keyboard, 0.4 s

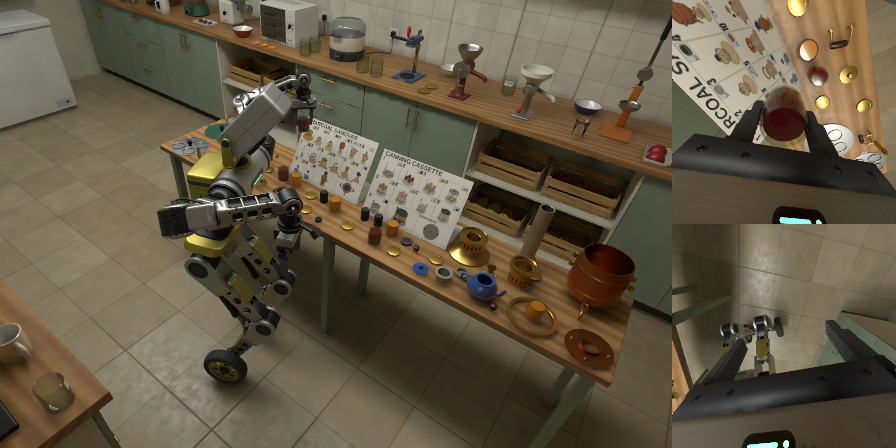R -94 895 936, 0 100 0, -22 0 -98, 110. L -111 901 1863, 0 100 0, -98 0 -21, 57. Base. Camera 1195, 3 63 78, 100 -5 0

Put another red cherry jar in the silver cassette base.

R> d1 L> x10 B 0 0 11.2
